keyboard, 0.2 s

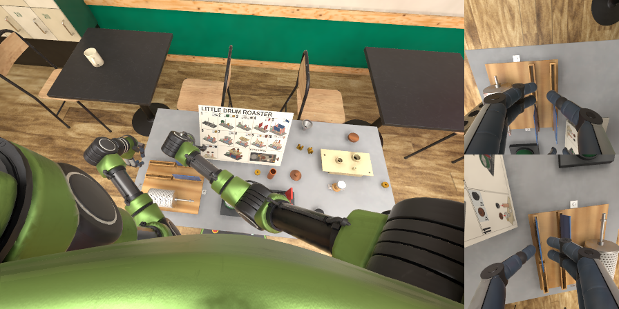R -186 829 348, 0 99 -11, -13 -11 -99, 17, tips 0 -18 146, 12 17 147, -12 16 147. L -402 791 331, 0 100 1, 26 -1 97, 15, tips 0 17 145, 12 -16 147, -12 -16 147. Base. Camera 957, 0 91 41, 100 0 0

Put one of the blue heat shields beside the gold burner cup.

R> a5 f10 q1 x1
